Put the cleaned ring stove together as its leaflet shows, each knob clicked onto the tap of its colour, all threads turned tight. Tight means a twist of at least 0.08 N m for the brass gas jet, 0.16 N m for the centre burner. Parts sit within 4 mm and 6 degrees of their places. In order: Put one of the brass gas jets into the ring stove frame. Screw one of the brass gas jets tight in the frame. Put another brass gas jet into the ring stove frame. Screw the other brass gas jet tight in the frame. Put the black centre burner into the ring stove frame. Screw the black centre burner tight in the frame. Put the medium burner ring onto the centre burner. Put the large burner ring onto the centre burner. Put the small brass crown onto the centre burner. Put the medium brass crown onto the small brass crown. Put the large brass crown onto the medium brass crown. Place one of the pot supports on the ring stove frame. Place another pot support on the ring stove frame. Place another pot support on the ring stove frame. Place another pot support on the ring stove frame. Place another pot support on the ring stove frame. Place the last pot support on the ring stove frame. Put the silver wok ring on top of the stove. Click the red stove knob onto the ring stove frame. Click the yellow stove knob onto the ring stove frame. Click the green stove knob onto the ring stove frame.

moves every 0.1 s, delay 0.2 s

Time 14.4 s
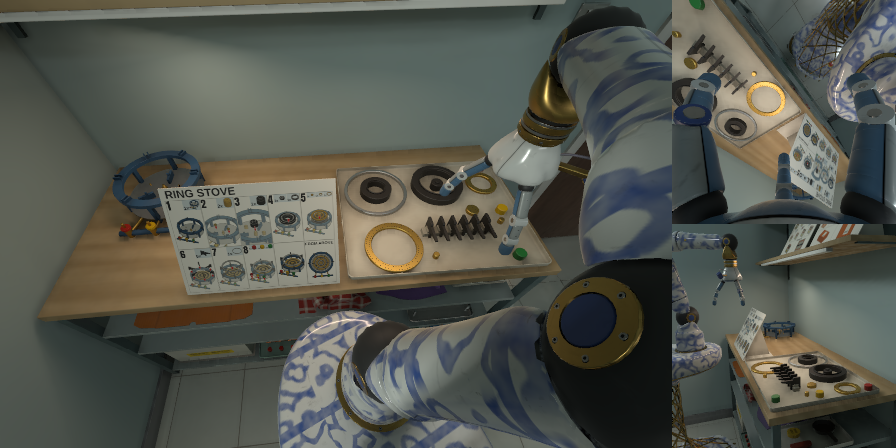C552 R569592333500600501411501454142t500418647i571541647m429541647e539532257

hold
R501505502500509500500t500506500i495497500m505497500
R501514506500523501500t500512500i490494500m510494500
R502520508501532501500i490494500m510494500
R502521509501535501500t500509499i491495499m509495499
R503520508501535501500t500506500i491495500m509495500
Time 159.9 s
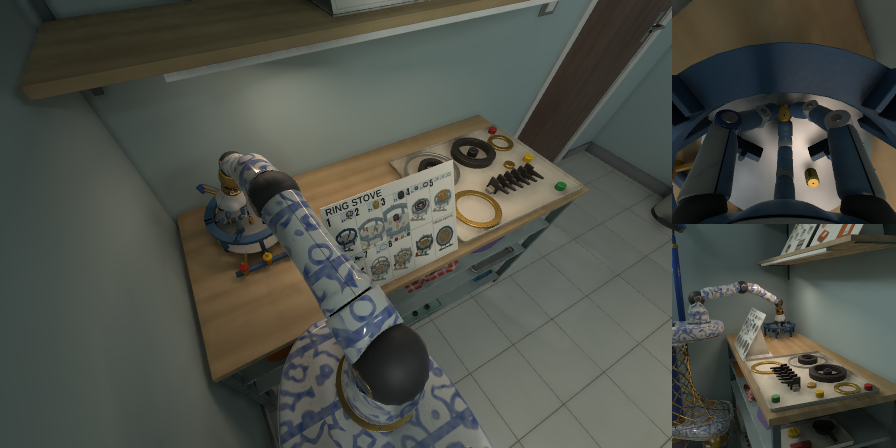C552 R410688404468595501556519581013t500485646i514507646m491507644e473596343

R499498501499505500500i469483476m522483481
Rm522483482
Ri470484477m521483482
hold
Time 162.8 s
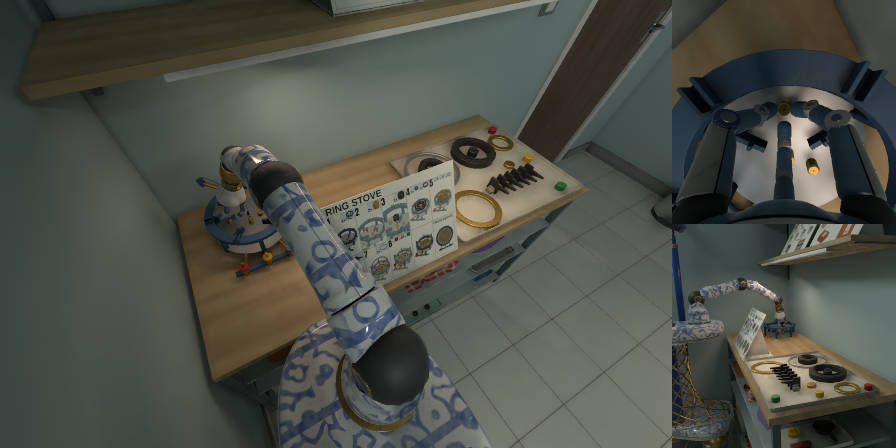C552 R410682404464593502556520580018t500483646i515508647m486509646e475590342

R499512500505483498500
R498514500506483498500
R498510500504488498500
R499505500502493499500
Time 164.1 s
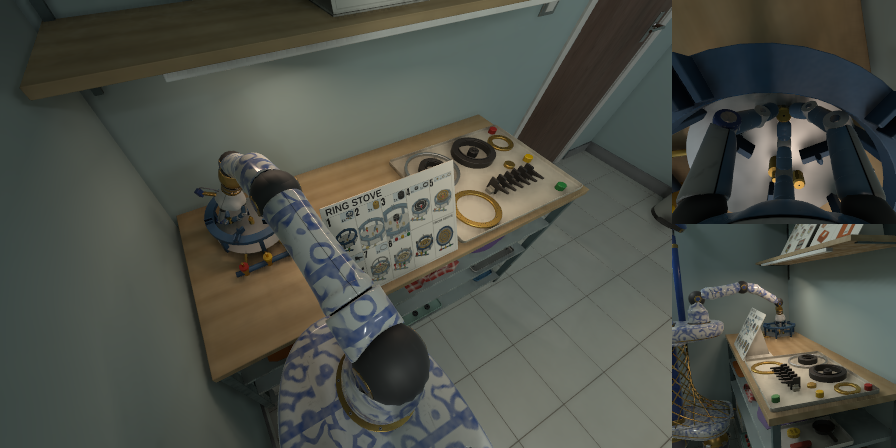C552 R410688404468595501537511592014t500484646i513508646m489507645e474596343

R500499500495514500500t500518490i476486483m520487486
R500499500495515501500t500517491i478488485m518488488
R500499500496514501500t500518490i476488483m518487487
R500499500496513500500t500520489i472487481m520485485
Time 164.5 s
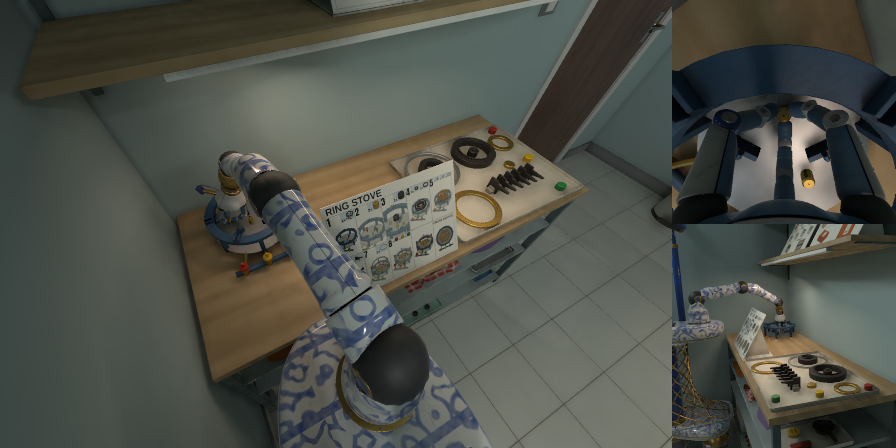C552 R410688404468595501552517583013t500485646i514506646m490508644e473596343

R500499500497509500500t500522486i469486477m522484482
Rt500523486i468486476m522483481
Ri469485476m521483482
R499499501500501500500i470483476m521482482
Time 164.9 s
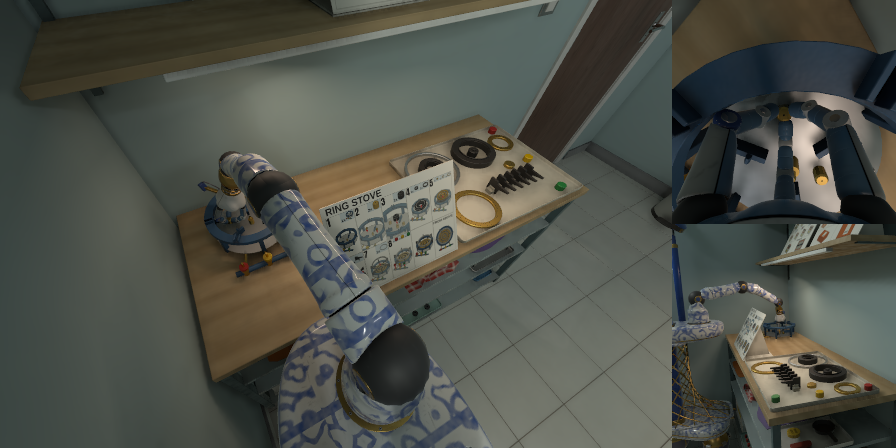C552 R410688404468595501562521575012t500485645i513508646m491508644e473596342

Rt500524486
hold
R500500500500500500500
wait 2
Rt501524485i470482475m520481482
hold
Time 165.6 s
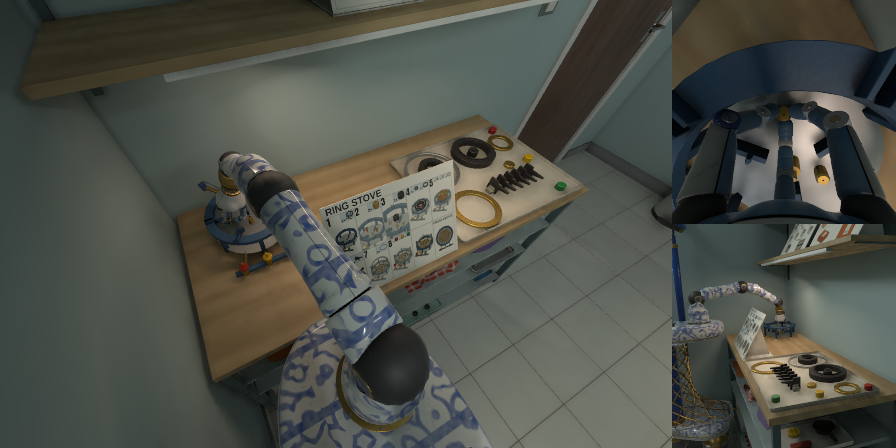C552 R410688404468595501563520575012t500485645i512508646m491507644e473596342

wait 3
Rt501523486i472482477m520483483
R500499500500499500500t500512494i485490491m510491493
R499499501501498501500t500499500i499500500m500500501
R500498501501497501500i500501500m499500500
R500496500501497500500i500500499
R502493500i499499500m501499499
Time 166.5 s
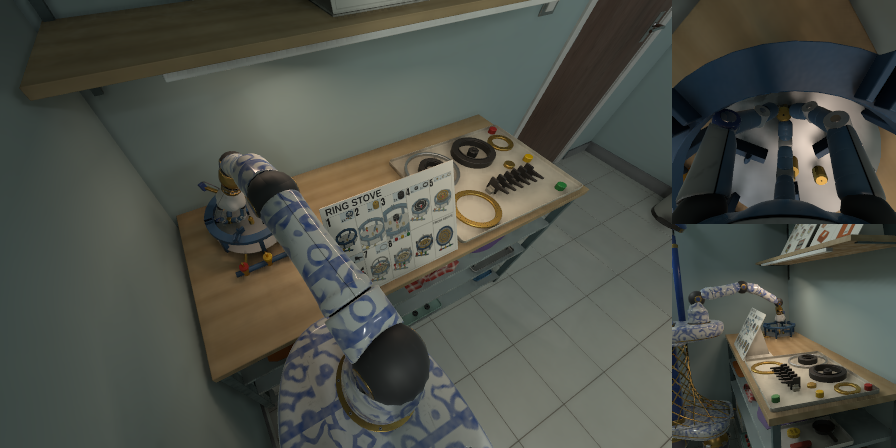C552 R410687404467595501561520577016t500483646i513509647m489508645e473596342

R503490500501499500500i499499500m502499499
R502489500501498502500t500502500i499499500
R501490499501497504500t500500501i501500500m498500501
R500493499i502500500m496501502
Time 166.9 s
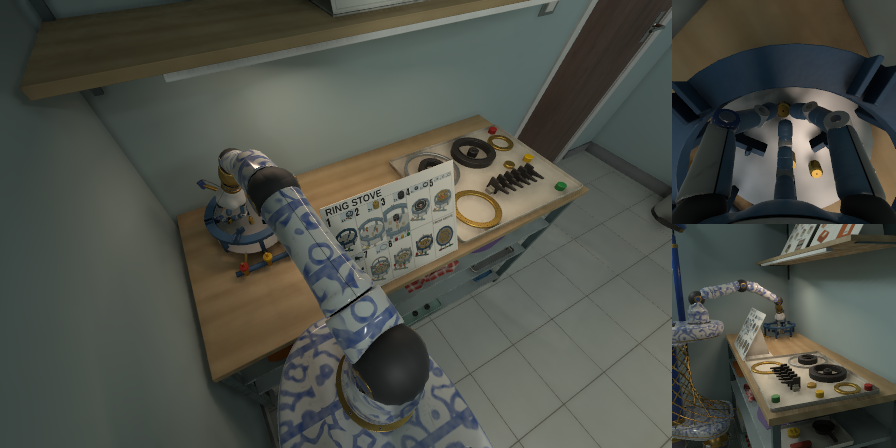C552 R410684405467594502558519579013t500484646i513509646m490508644e474592342

R500497500500499501500t500498501m495501502
hold
Ri501500500
Rm498501500
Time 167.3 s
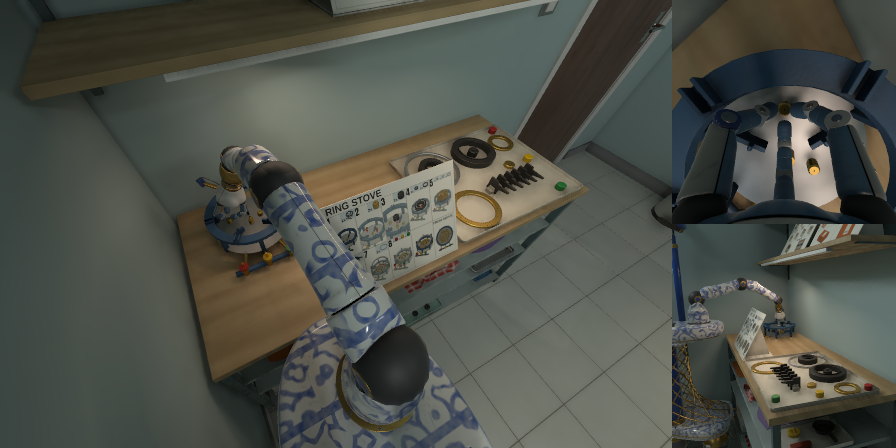C552 R410682404464593501556520580017t500483647i514509646m486508646e475591342

hold
R501498500t500497500i503501500m497502500
R504489501t500492500i507504501m493504501
R510479502500500499500t500487500i512507501m488506501
R522475504500501497500t500486500i512507500m488507500
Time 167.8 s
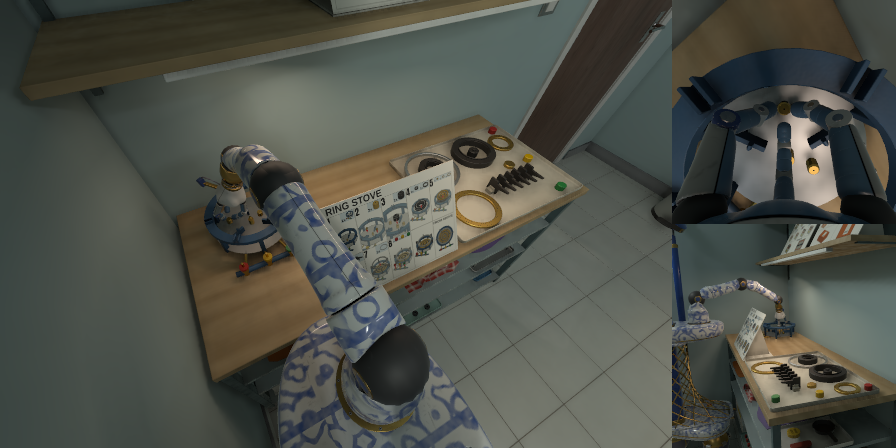C552 R411681404464593501556520580024t500480647i517510646m483510646e476589342

R535477506499501495500
R545481508499501493500
R551483510499501492500
R553485510499501492500i501501500
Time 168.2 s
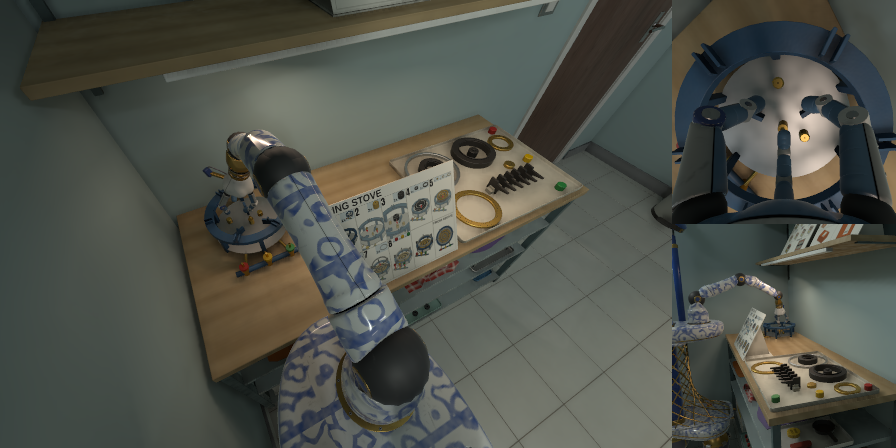C552 R424671407470595502558517579050t500466647i528516647m472517646e481580341

R555485511499502492500
R554486510498502492500
R554486510498502491500
R555487510499501491500
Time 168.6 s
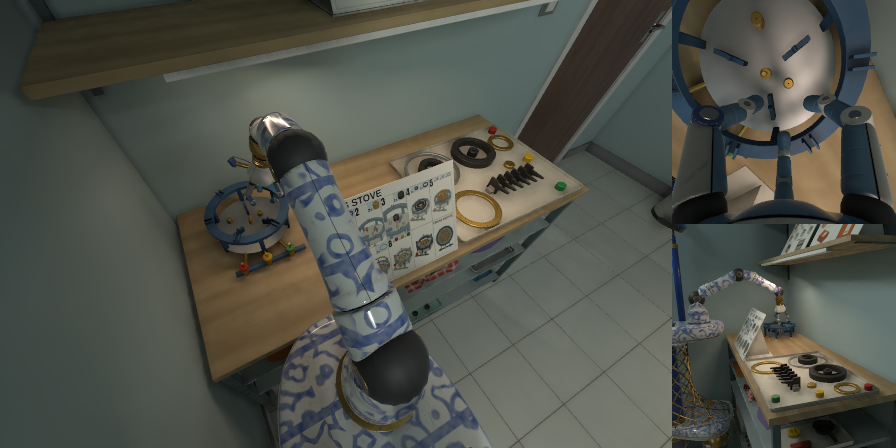C552 R446665411480598501562512578052t500466647i529517647m471517646e488572341

R555488510499501492500
R554493510499502492500
R552502510499502492500
R541517508499501493500
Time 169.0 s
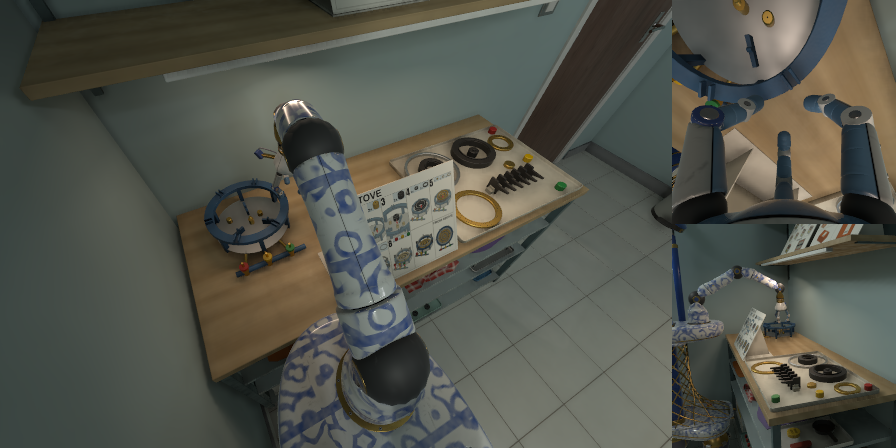C552 R469661416491600500564505576052t500466647i529517647m471517646e494569342

R529530505500501494500
R515535502500501496500
R505532500
R500524500
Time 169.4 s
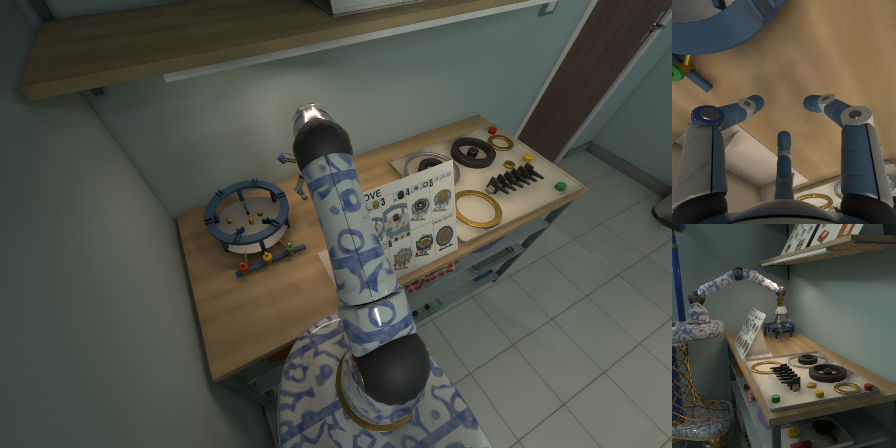C552 R483671418499600500566501575052t500466647i529517647m471517646e496574346

R499516500
R499508500
R500503500
hold
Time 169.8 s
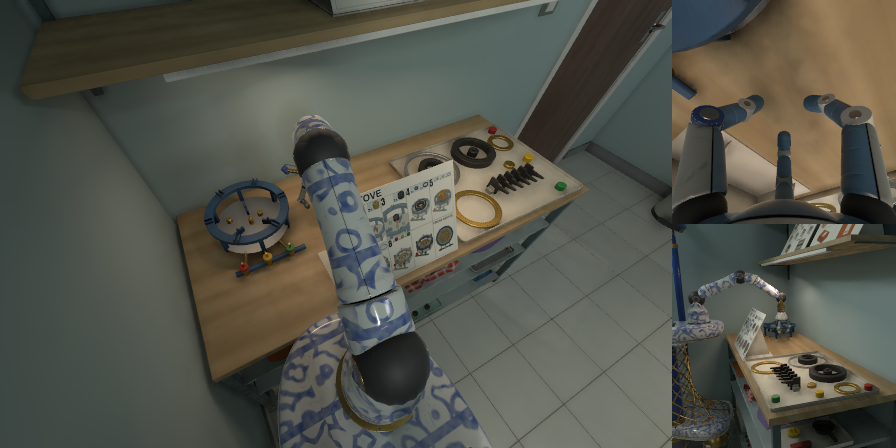C552 R483679418500600500566500575052t500466647i529517647m471517646e495578348

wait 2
B500499500
B500496500
B500491500
B500486500
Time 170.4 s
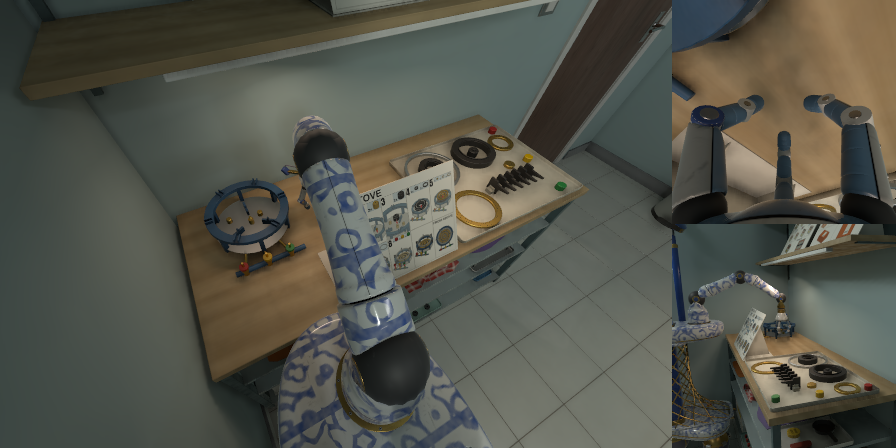C552 R483679418500600500566500575052t500466647i529517647m471517646e496578348

B500481500
B500477500
B500472500
B500467500
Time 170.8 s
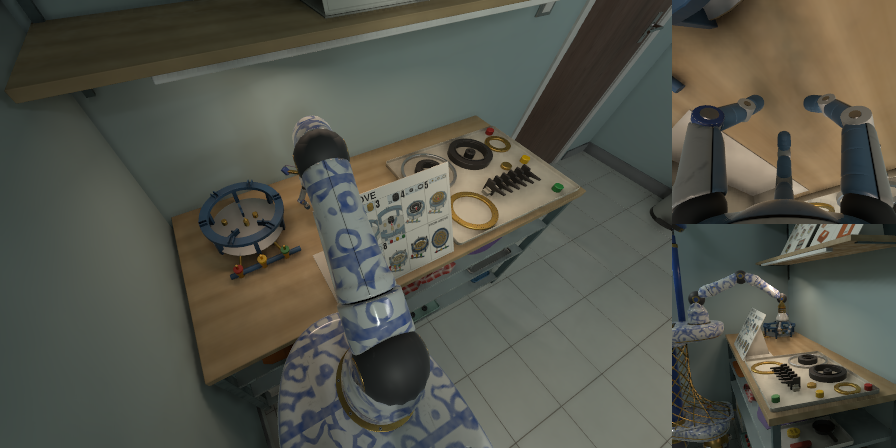C552 R483679418500600500566500575052t500466647i529517647m471517646e497578348

B499463500
B499459500
B500455500
B500451500
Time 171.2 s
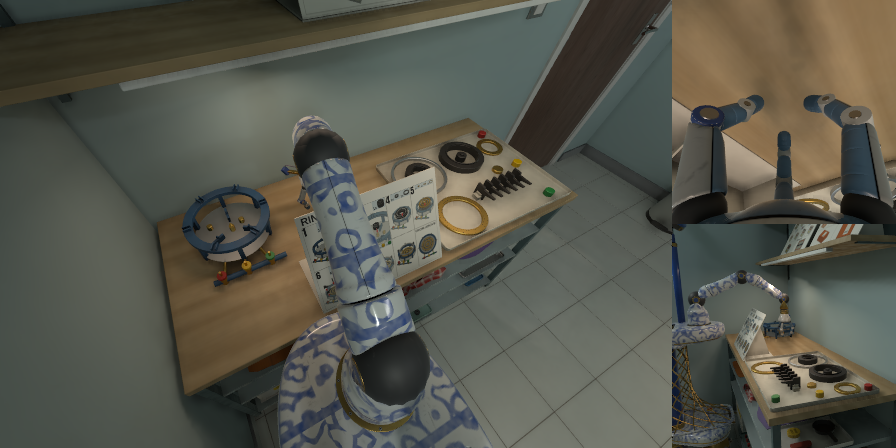C552 R483679418500600500566500575052t500466647i529517647m471517646e497578349

B500448500
B499445501
B499442501
R500500500 B499440500
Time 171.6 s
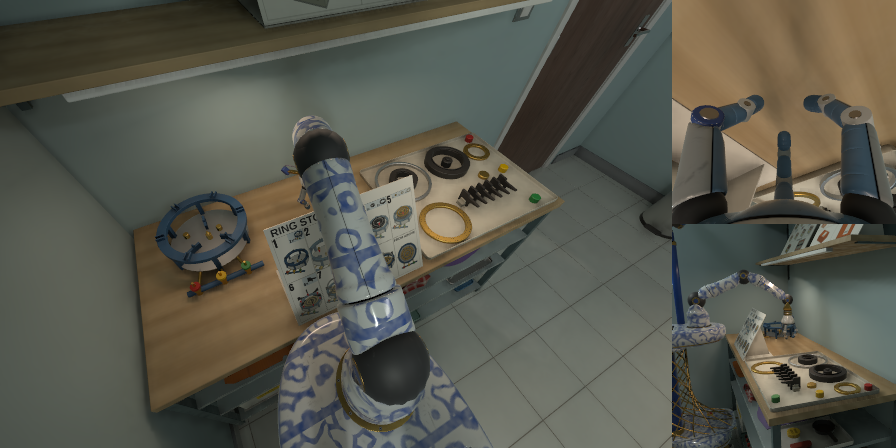C552 R483679418500600500566500575052t500466647i529517647m471517646e498578349

B500438500
B500436500
B500436500
B499434500
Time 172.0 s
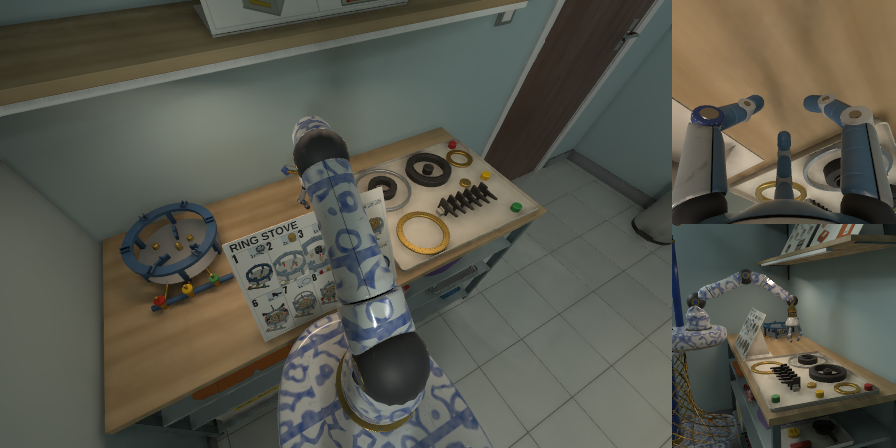C552 R482679418500600500566500575052t500466647i529517647m471517646e498578349

B499433500
B500433500
B500433500
B499434500
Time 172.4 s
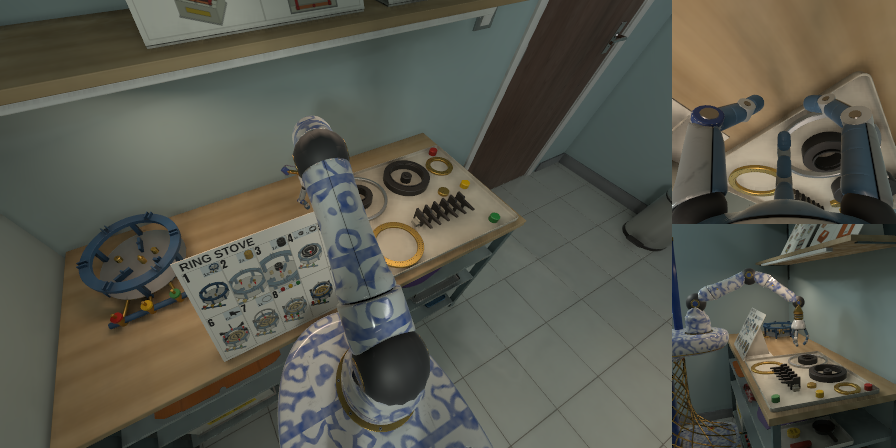C552 R482679418500600500566500575052t500466647i529517647m471517646e498578350

B499435500
B500436500
B500437500
B500439501
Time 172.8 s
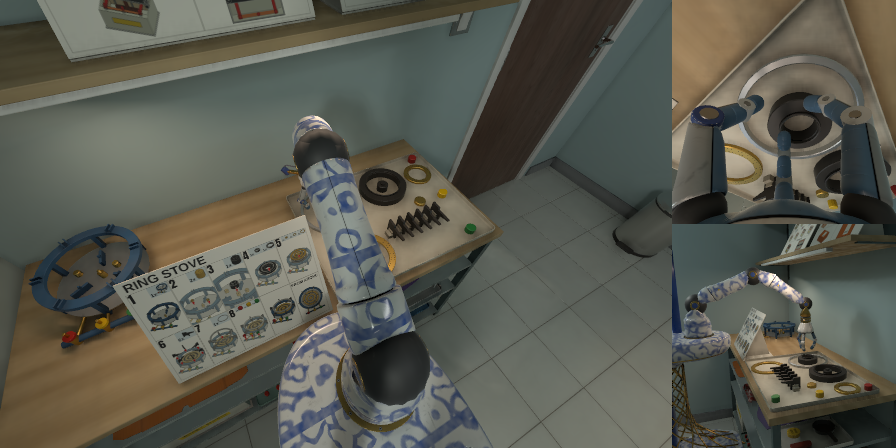C552 R482679418500600500566500575052t500466647i529517647m471517646e498578349

B499443500
B499445500
B500448500
B500450500
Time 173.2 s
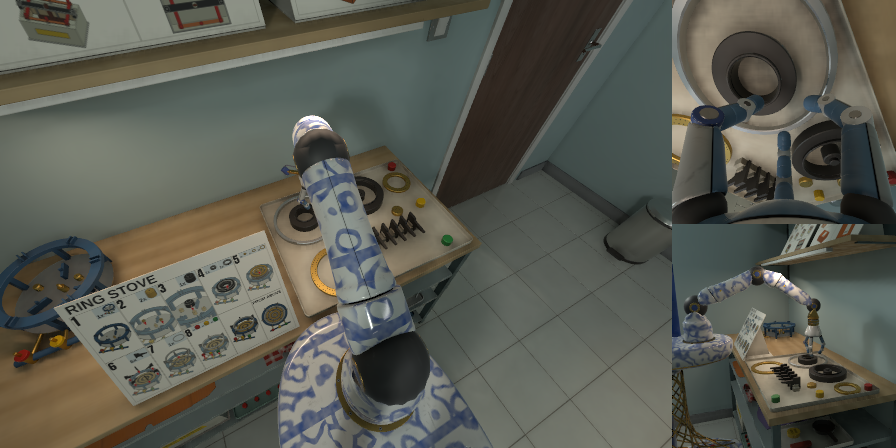C552 R483679418500600500566500575052t500466647i529517647m471517646e498578349

B500455500
B499458500
B500462500
B500467500
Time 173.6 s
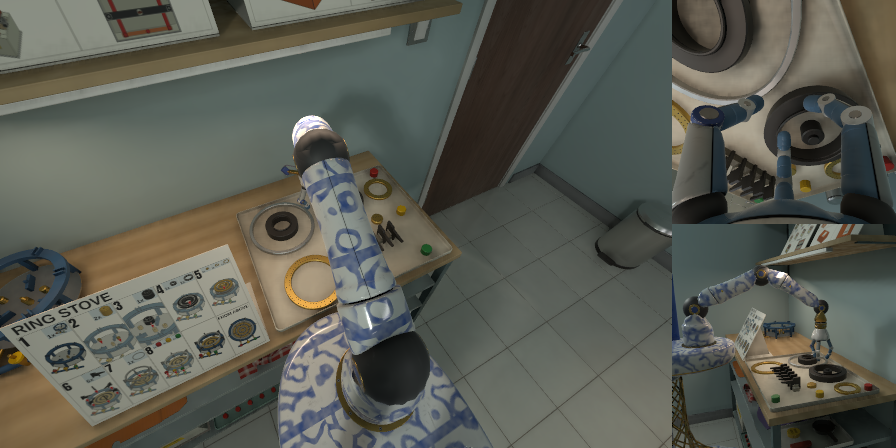C552 R482679418500600500566500575052t500466647i529517647m471517646e497578349

B500471500
B499475500
B500480500
B500485500
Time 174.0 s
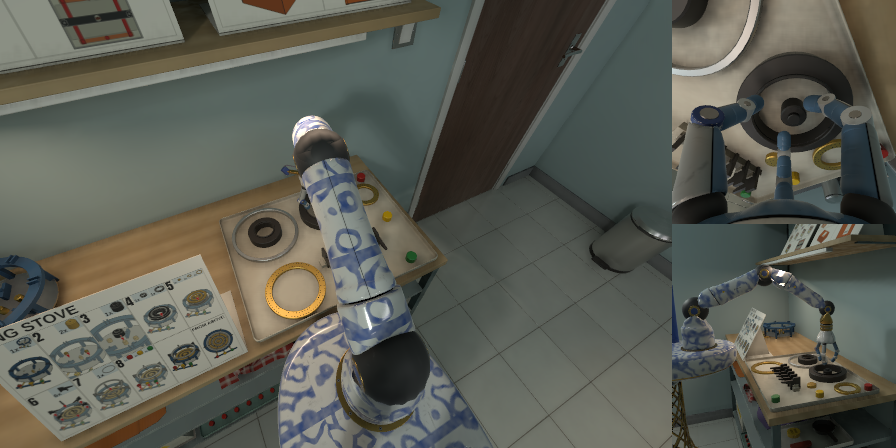C552 R483679418500600500566500575052t500466647i529517647m471517646e496578348

B500490500
hold
hold
hold
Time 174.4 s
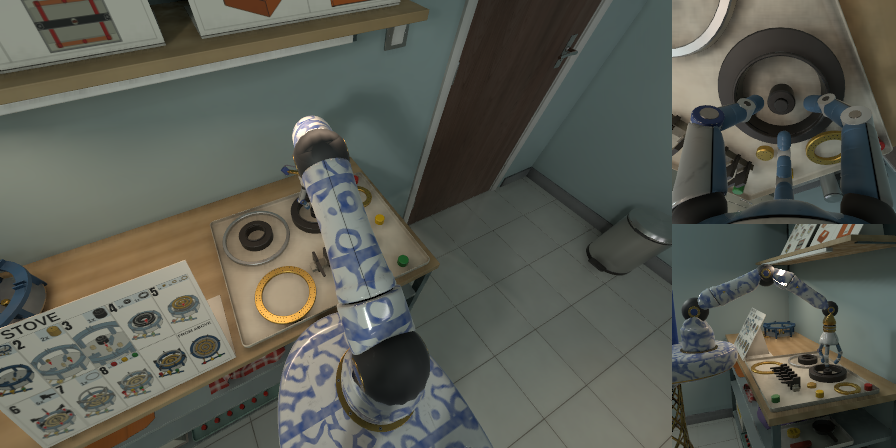C552 R482679418500600500566500575052t500466647i529517647m471517646e495578348

hold
hold
hold
R500503499
